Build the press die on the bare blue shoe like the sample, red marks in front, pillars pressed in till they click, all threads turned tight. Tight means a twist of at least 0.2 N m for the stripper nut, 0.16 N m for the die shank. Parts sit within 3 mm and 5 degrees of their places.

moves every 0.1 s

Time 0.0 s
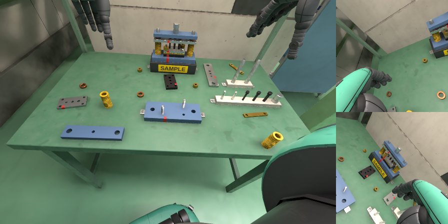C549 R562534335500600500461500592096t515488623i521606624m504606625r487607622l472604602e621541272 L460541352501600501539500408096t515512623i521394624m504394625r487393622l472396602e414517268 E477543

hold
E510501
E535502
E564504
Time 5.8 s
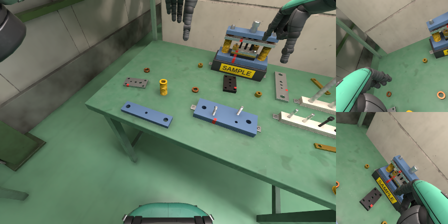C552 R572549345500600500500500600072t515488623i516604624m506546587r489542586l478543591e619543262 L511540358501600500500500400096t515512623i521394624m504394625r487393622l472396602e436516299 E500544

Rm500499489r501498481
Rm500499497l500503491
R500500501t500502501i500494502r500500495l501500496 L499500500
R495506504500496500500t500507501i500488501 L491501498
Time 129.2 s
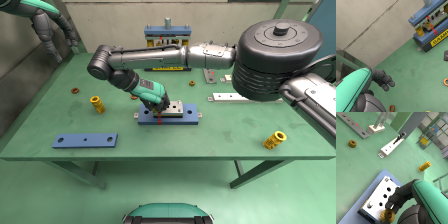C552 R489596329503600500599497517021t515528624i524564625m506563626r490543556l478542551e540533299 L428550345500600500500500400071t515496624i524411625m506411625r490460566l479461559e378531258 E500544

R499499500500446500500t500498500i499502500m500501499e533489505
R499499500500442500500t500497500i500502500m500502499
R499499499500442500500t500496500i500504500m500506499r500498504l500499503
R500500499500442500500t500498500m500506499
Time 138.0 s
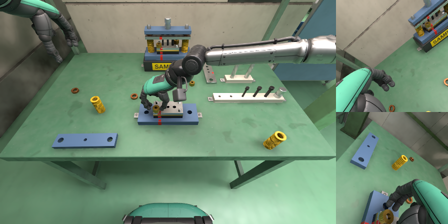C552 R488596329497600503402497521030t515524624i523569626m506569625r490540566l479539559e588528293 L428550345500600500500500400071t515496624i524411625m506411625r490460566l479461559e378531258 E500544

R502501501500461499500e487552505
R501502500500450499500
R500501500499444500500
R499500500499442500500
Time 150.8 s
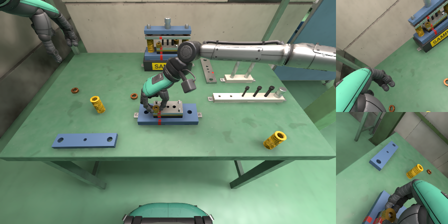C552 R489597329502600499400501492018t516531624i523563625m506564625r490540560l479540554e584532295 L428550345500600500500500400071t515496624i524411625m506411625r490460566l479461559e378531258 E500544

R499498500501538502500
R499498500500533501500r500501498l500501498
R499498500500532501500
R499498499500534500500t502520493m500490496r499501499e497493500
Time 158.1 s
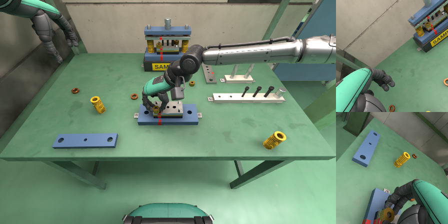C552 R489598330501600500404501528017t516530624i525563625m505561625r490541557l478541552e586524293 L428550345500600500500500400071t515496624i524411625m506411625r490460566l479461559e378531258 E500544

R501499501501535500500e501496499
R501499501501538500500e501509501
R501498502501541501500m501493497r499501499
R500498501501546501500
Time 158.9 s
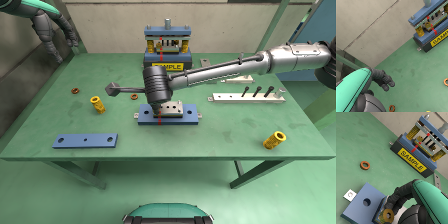C552 R489598329499600500497500600017t512529624i525561625m507560624r490542556l478542551e571528299 L428550345499600500500500400071t515496624i524411625m506411625r490460566l479461559e378531258 E500544

R499499500500559499500t505521494i497491498m499494498r500501500e448512507
R500499499500559500500e451511503
R499500499500559500500e451504500
R499500500499559500500
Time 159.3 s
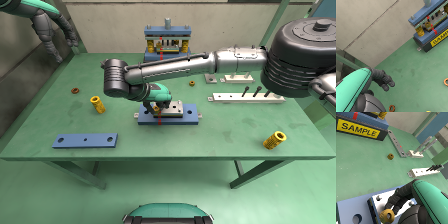C552 R489597329500600501575500567017t511529624i523562625m506560625r490543556l478542551e550532301 L428550345499600500500500400071t515496624i524411625m506411625r490460566l479461559e378531258 E500544

R499500500499559500500e463510495
R500500500499544500500t507520494i499490496m500493497e472502496
R500500500500521500500
R500500500
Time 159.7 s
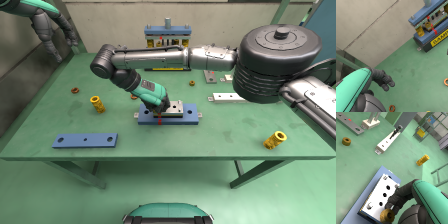C552 R489597329501600501600499501017t512529624i524562625m506561625r490543556l478542551e540534299 L428550345500600500500500400071t515496624i524411625m506411625r490460566l479461559e378530258 E500544

hold
Rt507519494
R500500501499496500500t503509498i499495499m500497499
R500500501499491500500t499500500i500501500m500501500
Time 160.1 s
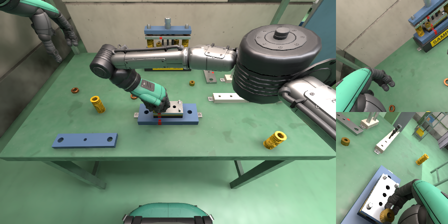C552 R489597329501600501600499502017t512529624i524562625m506561625r490543556l478542551e540534299 L428550345500600500500500400071t515496624i524411625m506411625r490460566l479461559e378531258 E500544

R500500501499476500500t500499500e513501502
R500500502499458500500t500499500i500501500m500502500e525503504
R500500501499447500500t500498500i500502500m500502500
R499499500500444500500t500497500i500503500m500503500
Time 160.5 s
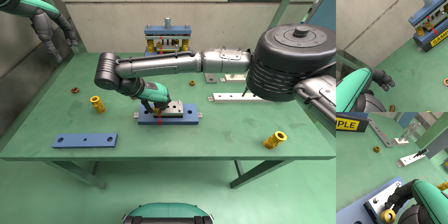C552 R489597329500600500585500553023t512526624i524564625m506564625r490543556l478542551e549533300 L428550345500600500500500400071t515496624i524411625m506411625r490460566l479461559e378530258 E500544

R499498500500443500500t501496500i500505500m500506500r500498504l500499501
R500499500500443500500t502497500r500499504l501498505e544482497
R501500500500444500500t502500500r500497504l500498504
R501500499500444500500t502501500r500499505l501498504e548488490
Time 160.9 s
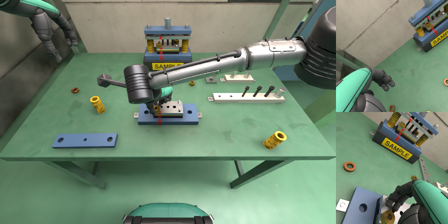C552 R489597329501600500527499596031t513523624i524569625m506569625r490541560l478540554e567526299 L428550345500600500500500400071t515496624i524411625m506411625r490460566l479461559e378530258 E500544

R501500499500444499500r500499505l501499504
R501500500500444499500i499500500r500501503l501500504e542494486
R501500501499449500500m501500500r500500502
R501500501499456501500
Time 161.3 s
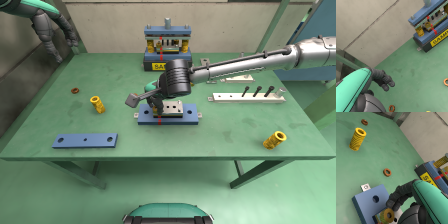C552 R489597329502600501440501580030t515524624i524569625m506570625r490540565l479539559e584524294 L428550345500600500500500400071t515496624i524411625m506411625r490460566l479461559e378531258 E500544

R501500501499461501500r500500501
R501500501499463500500
R500499501499464500500
R500500502499465500500
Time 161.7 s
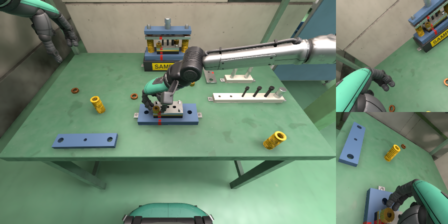C552 R489597329502600501407501536030t515524624i523569625m507570625r490540566l479539559e587525293 L428550345500600500500500400071t515496624i524411625m506411625r490460566l479461559e378531258 E500544

R501501502500463500500e496538504
R501501500500457500500e489548505
R501501499499451500500
R500500500499447500500
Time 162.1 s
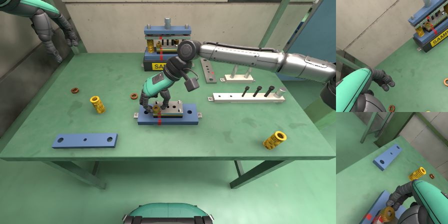C552 R489597329501600500403501475030t515524624i523569625m507570625r490540566l479539559e582540295 L428550345499600500500500400071t515496624i524411625m506411625r490460566l479461559e378531258 E500544

R499500500500444500500
R499500500500443500500e444501512
R499500500500443499500
R500499500501443499500
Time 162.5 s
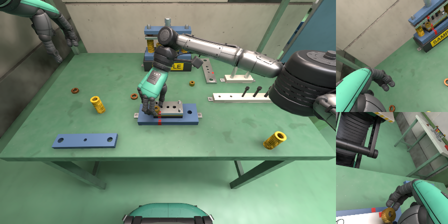C552 R489597329499600500453500412030t515524624i523569625m507570625r490540566l479539559e560543300 L428550345499600500500500400071t515496624i524411625m506411625r490460566l479461559e378531258 E500544

R500500499501448499500
R500499500501469498500e466492499
R500499501501489498500
hold
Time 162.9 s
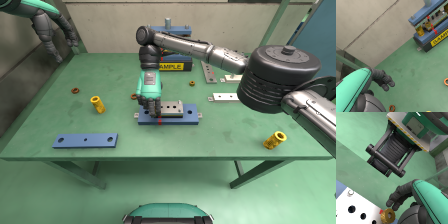C552 R489597329499600500500500400030t515524624i523569625m507570625r490540566l479539559e546541300 L428550345500600500500500400071t515496624i524411625m506411625r490460566l479461559e378531258 E500544

hold
hold
Ri500499500m500499500
Rt500505500i500495500m500495500
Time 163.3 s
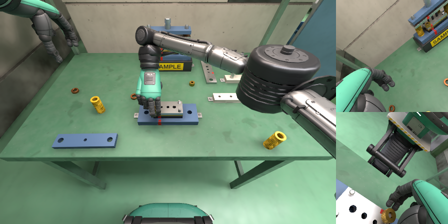C552 R489597330500600500500500400030t515524624i523569625m507569625r490540566l479539559e545541300 L428550345500600500500500400071t515496624i524411625m506411625r490460566l479461559e378531258 E500544

R501500500500502500500
R501500500500506500500t500505500i500495500m500495500
R501500500501512500500t500504500i500494500m500499500
R501500500501530500500t500499500i500497500
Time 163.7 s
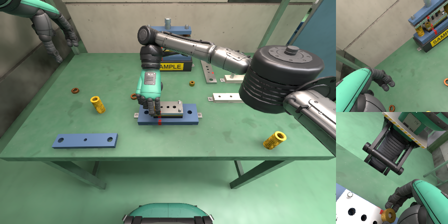C552 R489597330500600501491501400021t515529624i524564626m507566626r490540566l479539559e548541300 L428550345500600500500500400071t515496624i524411625m506411625r490460566l479461559e378531258 E500544

R501500500501548500500t501507498i499496498m499495498r500500499e551504500
R501500500500557501500t502515495i499493497m499491496r500500497l500500497
R501500501501560501500t502521493i498490496m499488495e562501491
R500499501501560501500t502518494i498489497r500500497l501500497
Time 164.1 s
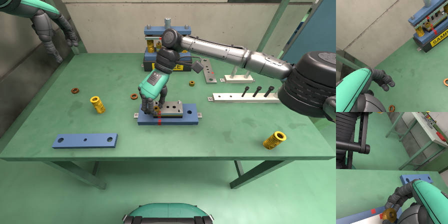C552 R489597329502600501424502435018t515532623i524563625m506566625r490540563l479539557e571543298 L428550345500600500500500400071t515496624i524411625m506411625r490460566l479461559e378531258 E500544

R500499501501559501500r500500497l501501498e550488485
R500498501501552502500l501501498e538478487
R500498502501544502500t500517494r500500497l500500498
R500498502501541502500l500500498e514474494
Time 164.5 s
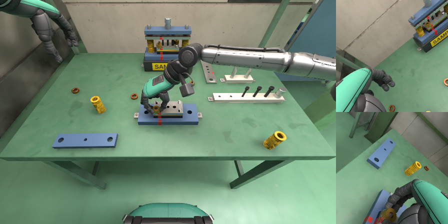C552 R489598329502600500400502506017t516531624i524563625m506565625r490540560l479540554e587536294 L428550345500600500500500400071t515496624i524411625m506411625r490460566l479461559e378531258 E500544

R500498502501539501500r500501497l500500498
R500498502501537501500e500475499
R500498502501536500500t499518494r500501498l500501498
R500498502501540500500
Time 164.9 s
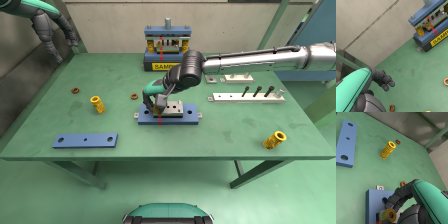C552 R489598328501600500414501552017t516531624i524562625m506565625r490541558l479540553e588527293 L428550345500600500500500400071t515496624i524411625m506411625r490460566l479461559e378531258 E500544

R500498502502546500500
R500498502502547501500r499501499l500501499e476503510
R500497502501543501500
R500498502501538500500
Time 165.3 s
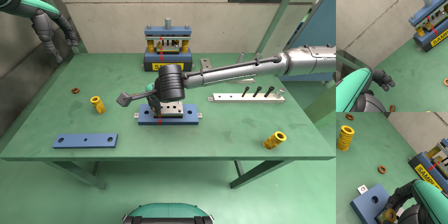C552 R488598328500600500469500595017t514531624i524561625m506565625r490542556l478542551e580528297 L428550345500600500500500400071t515496624i524411625m506411625r490460566l479461559e378531258 E500544

R500498502501536499500e470503509
R501498502500536500500
R501498501500536500500t504519494i499493497r500501500
R501498500500536499500e468506505
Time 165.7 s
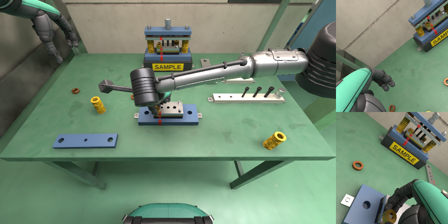C552 R488598329500600501521499598017t510530624i524560625m506564625r490542556l478542551e567532300 L428550345500600500500500400071t515496624i524411625m506411625r490460566l479461559e378531258 E500544

R501499500500536499500t507518495i499494498m500491497
R500499500500530500500t509520494i498493498
R500499500500517500500m500490496
Rt511520494
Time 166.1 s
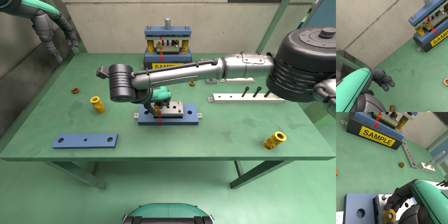C552 R488598329501600501558499581017t509531624i524560625m507565625r490543556l478542551e557535301 L428550345500600500500500400071t515496624i524411625m506411625r490460566l479461559e378531258 E500544

R501499500500499500500i498493497
hold
Rt512520493
hold
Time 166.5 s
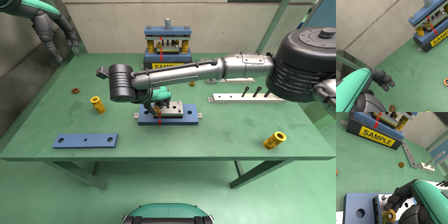C552 R488598329501600501557499582017t509531624i524560625m507564625r490543556l478542551e557535301 L428550345500600500500500400071t515496624i524411625m506411625r490460566l479461559e378531258 E500544

hold
R500499500500498500500t510516495i498494498m499491497
R501499499500495500500t504506499i499498499m500497499
R501499499500494500500t499500500i500501500m500501500
